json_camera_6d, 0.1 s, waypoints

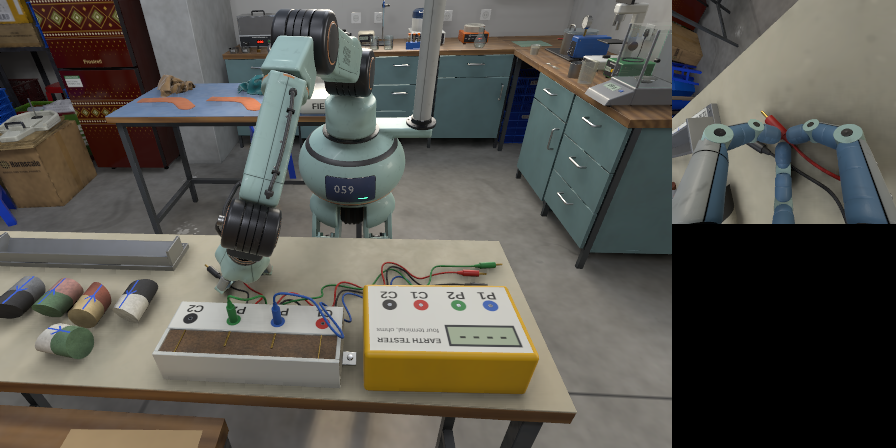R -196 96 779, -30 36 89, 42 88 -22, 9, tips 0 -13 133, 10 6 133, -12 6 133. Base. Camera 516, -3 -83 -56
{"arm": {"position": [-0.196, 0.096, 0.779], "rotation": [0.858, -0.308, 0.412, 0.420, 0.882, -0.215], "gripper": 0.009, "thumb": [0.000, -0.013, 0.133], "index": [0.010, 0.006, 0.133], "middle": [-0.012, 0.006, 0.133]}, "base": [0.000, 0.000, 0.000]}

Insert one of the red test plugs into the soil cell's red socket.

{"arm": {"position": [-0.196, 0.096, 0.780], "rotation": [0.858, -0.312, 0.407, 0.421, 0.883, -0.210], "gripper": 0.000, "thumb": [0.000, -0.008, 0.133], "index": [0.005, 0.003, 0.133], "middle": [-0.007, 0.004, 0.133]}, "base": [0.001, 0.001, 0.000]}
